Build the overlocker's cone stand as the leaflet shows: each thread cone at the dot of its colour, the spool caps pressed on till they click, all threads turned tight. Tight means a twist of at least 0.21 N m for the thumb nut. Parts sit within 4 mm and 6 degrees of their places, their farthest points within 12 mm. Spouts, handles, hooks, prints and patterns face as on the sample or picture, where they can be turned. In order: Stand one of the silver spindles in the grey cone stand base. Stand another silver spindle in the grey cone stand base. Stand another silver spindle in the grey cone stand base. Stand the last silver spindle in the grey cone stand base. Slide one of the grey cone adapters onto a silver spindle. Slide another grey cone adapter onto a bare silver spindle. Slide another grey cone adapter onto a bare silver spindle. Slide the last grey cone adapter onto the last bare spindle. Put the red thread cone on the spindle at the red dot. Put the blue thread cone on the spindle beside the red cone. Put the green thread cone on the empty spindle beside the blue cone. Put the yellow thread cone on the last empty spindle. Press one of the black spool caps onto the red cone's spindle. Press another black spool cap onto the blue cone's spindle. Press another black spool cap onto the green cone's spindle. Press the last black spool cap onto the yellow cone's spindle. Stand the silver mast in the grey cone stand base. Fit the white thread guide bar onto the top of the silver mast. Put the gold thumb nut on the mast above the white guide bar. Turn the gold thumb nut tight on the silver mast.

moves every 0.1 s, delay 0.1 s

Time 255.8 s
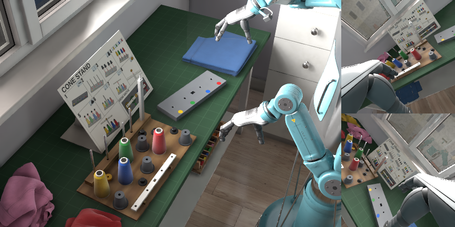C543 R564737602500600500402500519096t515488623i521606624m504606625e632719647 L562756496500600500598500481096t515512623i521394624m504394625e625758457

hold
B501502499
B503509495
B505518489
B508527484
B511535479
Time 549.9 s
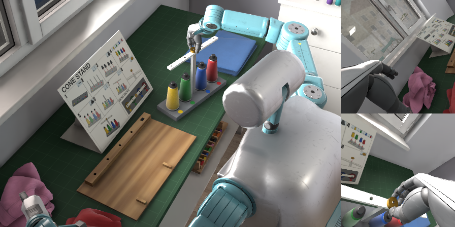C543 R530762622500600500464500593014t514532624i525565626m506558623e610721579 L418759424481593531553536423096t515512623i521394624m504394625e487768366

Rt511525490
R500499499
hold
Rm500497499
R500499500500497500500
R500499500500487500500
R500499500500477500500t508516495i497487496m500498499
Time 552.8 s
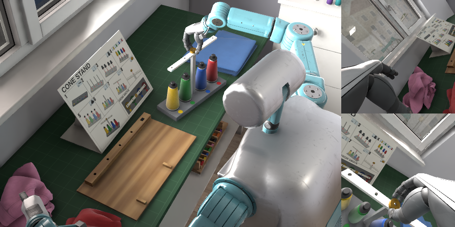C543 R528762621500600500431500572021t515529624i524566625m506565625e614721579 L418759424481593531553536423096t515512623i521394624m504394625e487768366

R500500500500501500500i498484495
R500500500500511500500t503530487i497483494m499484493
R500500500500522500500
R500500499500528500500t505533486i496482494m499482492
R500500500500528500500t508537482i496481493m499480491
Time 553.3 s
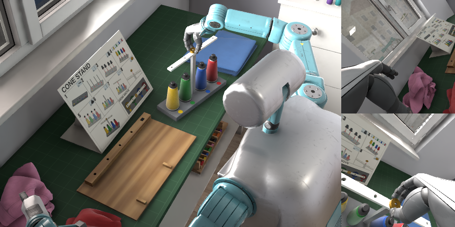C543 R528762621500600500447500585018t511531623i525563625m506564625e612721579 L418759424481593531553536423096t515512623i521394624m504394625e487768366

R500500500500518500500t511540479i496480492m499478489
Rt513540479m498478489
Rt515540479
Rt514535484i497485494m493481491
Rt513528489i497488496m495484493
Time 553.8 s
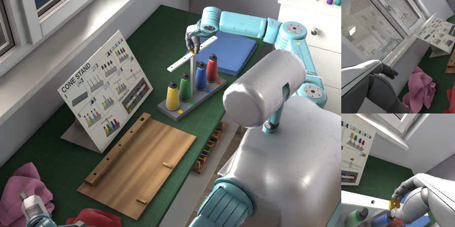C543 R528762621500600500465500594017t509531623i524562625m510564625e608721579 L418759424481593531553536423096t515512623i521394624m504394625e487768366

R500500500499503500500t514531486i497486495m497483492
R500500500499507500500t514534484i497484494m500483492
R499500500500510500500
R499500499500511499500i497483493
R499500499500509499500t514535483
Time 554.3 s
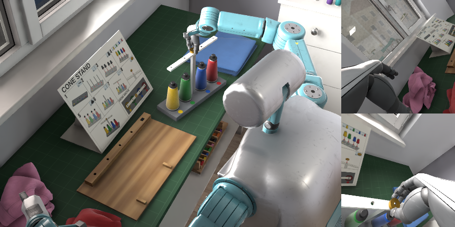C543 R528762621499600500474500597017t510532623i525563625m507564625e607720579 L418759424481593531553536423096t515512623i521394624m504394625e487768366

Rt515535483
R500500500
hold
hold
R500500500500505500500t516535483i496483493m498482491
R500500499500509500500
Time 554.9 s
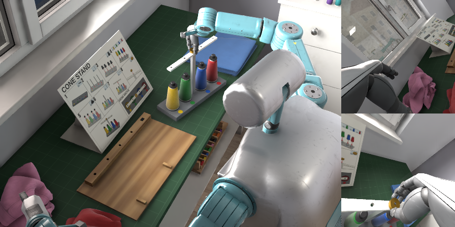C543 R528762621500600500479500598017t511532623i525563625m507564625e605720579 L418759424481593531553536423096t515512623i521394624m504394625e487768366

R499500499500511500500e491495499
R500500500500511500500t516537482i496481493
Rt516538480i495480492
Ri494475490m501489496
Rt514534482m501490496
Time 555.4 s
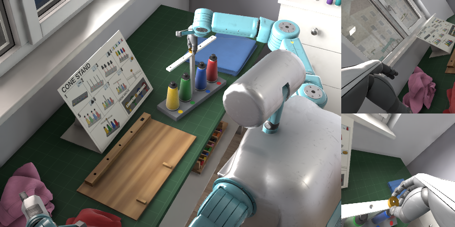C543 R528762620500600500493500600013t514534623i526566626m504558622e602719579 L418759424481593531553536423096t515512623i521394624m504394625e487768366

Rt513533483i496474490m501491496
Rt512532484i497477492m500492496
R500500500500499500500t511530485i498479492m500493497
R501500500500496500500t511529486m500494497
R503500502500491500500t511528487i496476491m501495498
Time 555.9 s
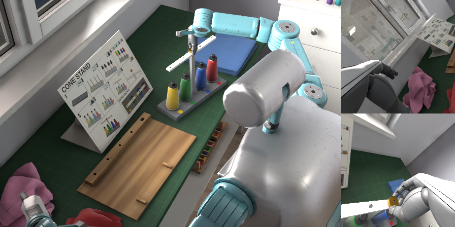C543 R529762621500600500492500600014t516534623i524567626m505558623e602719579 L418759424481593531553536423096t515512623i521394624m504394625e487768366

R506499503500486500500t509527488
R507499503499486500500t508529486i495474490m500495498
R506499502499489500500t506530486
R503499501500493500500t502516494i499486496m500498499
Rt499500500i501500500m500501500
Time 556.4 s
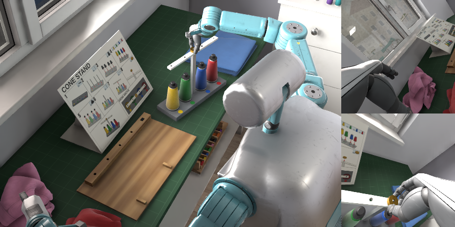C543 R531762622500600500472500596013t520534623i523568626m505555622e609720579 L418758424481593531553536423096t515512623i521394624m504394625e487768366

R500500500t499499500i500501500m500502500
Rt499498500i499501500m500503500
Rt499498500i499501500m500503501
R500500500t499498500i500502500m500504501
Rt498490500i500508499m501513501
Rt497490501m501514502
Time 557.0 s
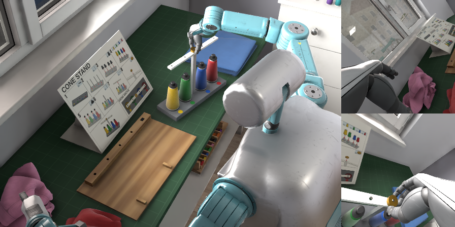C543 R531762622500600500470500595020t520531623i524572626m505559623e610720579 L418759424481593531553536423096t515512623i521394624m504394625e487768366

Rt497492501i500503500
Ri500498500
Rt498498500i500495500
hold
hold
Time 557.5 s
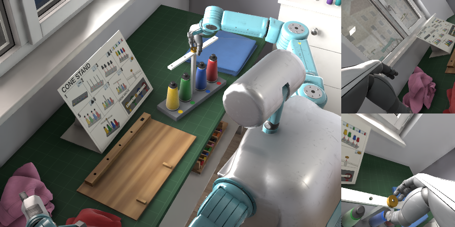C543 R531762622500600500470500595038t516521624i524575625m506573625e610720579 L418759424481593531553536423096t515512623i521394624m504394625e487768366

R497500500
R495499500t500502500i500497500m500498500
R494499500t500508500i500492500m500492500
R496500500t500511500i500488500m500489500
R498500500t500511500i500492500m500490500
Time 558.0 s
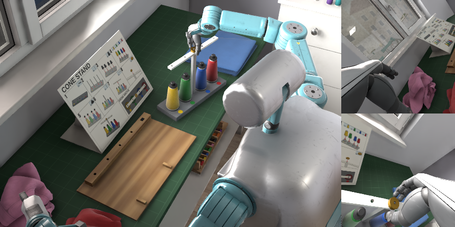C543 R530761622500600500469500595033t515522624i524570625m506570625e608720579 L418759424481593531553536423096t515512623i521394624m504394625e487768366

R500500500t500503500i500499500m500496500
R502500500t500502499i500498499m500500499
R504500501t500504499i499497499m500499499
Rt500502500i500498500m500499500
Rt500500501i500501500m500500501
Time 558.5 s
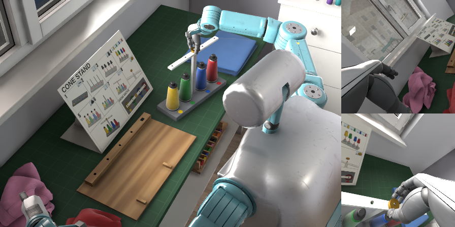C543 R530761622500600500470500595022t515528624i524565625m506564625e608720579 L418759424481593531553536423096t515512623i521394624m504394625e487768366

Rt500499500m500501500
Rt500498500i500502500m500502500
Rt500497500i500503500m500503500
Rt500494500i500507500m500507500
Rt500494500i500507500m500508500
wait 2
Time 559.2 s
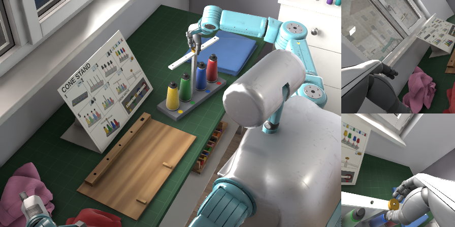C543 R530761622500600500470500595035t515522625i524572626m506571626e609720579 L418759424481593531553536423096t515512623i521394624m504394625e487768366

Rt500500499
hold
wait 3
R500489500
R502478498t500497501i500502500m500502500
R507470490t500491501i500508500m500508500
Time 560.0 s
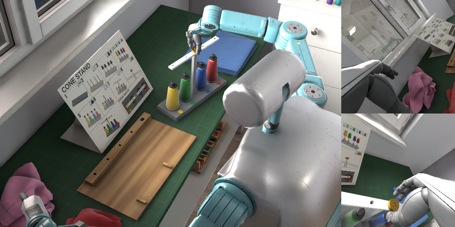C543 R530760622500600500470500595038t515520624i524574626m506574626e608720579 L418759424481593531553536423096t515512623i521394624m504394625e487768366

R513468480t500489500i500510499m500510499
R519468471i500508500e519488498
R522471466m500504500
R520477470t500499500
R514484478
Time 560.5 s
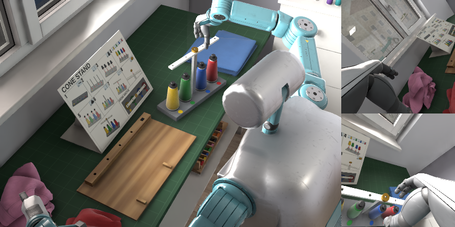C543 R537745611499600500470499595059t515510624i524584626m506584625e616715578 L418759424481593531553536423096t515512623i521394624m504394625e487768366

R507492489
hold
R500500500
hold
hold
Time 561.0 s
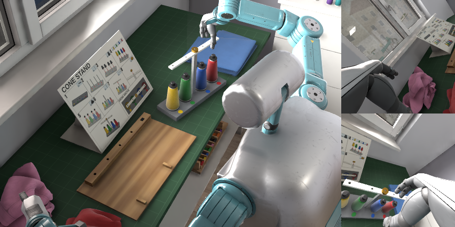C543 R541740605500600500470500595060t515509624i524584626m506585626e619714577 L418759424481593531553536423096t515512623i521394624m504394625e487768366

hold
hold
hold
hold
hold
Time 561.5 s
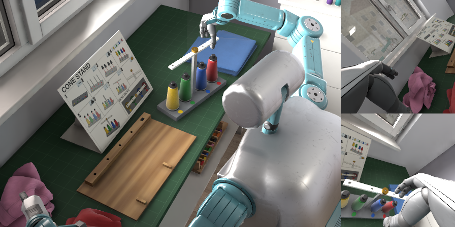C543 R541740605500600500470500595060t515509624i524584626m506585626e619714577 L418759424481593531553536423096t515512623i521394624m504394625e487768366

done
